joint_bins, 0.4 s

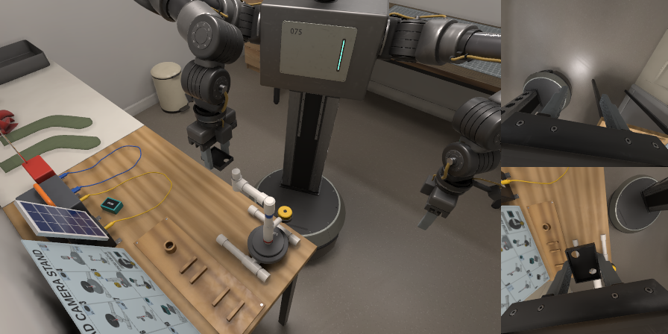R joints 124 15 -118 91 -72 32 94, 555 -158 1072, 0 0 -100, -93 36 0, 47. L joints 117 49 -127 112 -69 11 41, 480 374 944, 0 0 -100, 95 -31 0, 60. Torso joints 713. Base. Camera 1012 90 1587, -64 -23 -73, -31 95 -2

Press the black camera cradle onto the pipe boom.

133 109 123 116 138 141 144 86 128 128 128 128 128 128 129 140 128 128 128 128
